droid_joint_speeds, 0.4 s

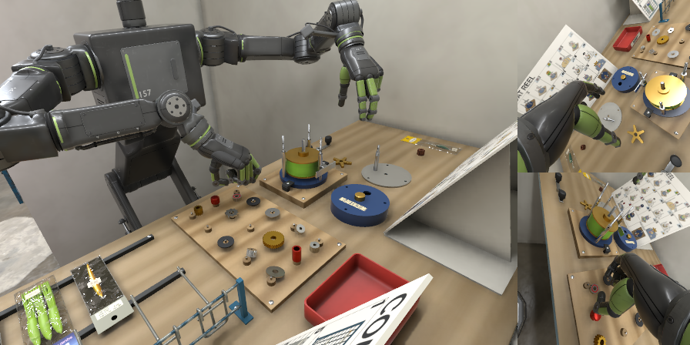R joints 81 36 -90 116 -121 57 -142, 435 -13 45, -1 0 -100, 66 75 0, 19, tips 16 23 106, 17 71 108, 6 44 74, -10 40 66, -22 39 60. L joints 77 60 -58 98 80 -75 10, 534 285 173, -1 0 -100, -90 43 1, 94, tips 15 8 124, 24 -101 125, 6 -102 125, -10 -40 66, -22 -39 59. Torso joints 358. Base. Camera 919 -343 408, -67 55 -49, 66 75 -7

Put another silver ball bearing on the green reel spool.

[-0.03, 0.03, -0.02, 0.02, -0.01, -0.05, -0.04, 0.80, 0.000, 0.000, 0.000, 0.000, 0.000, 0.000, 0.000, 0.000, 0.000, 0.000, 0.000, 0.000, 0.000, 0.000, 0.000, -0.01, 0.01, 0.01, -0.02, 0.01, 0.01, -0.03, 0.01, 0.000, 0.000, 0.000, 0.000, 0.000, 0.000, 0.000, 0.000, 0.000, 0.000, 0.000, 0.000, 0.000, 0.000, 0.000, 0.000, 0.000, 0.000, 0.000]
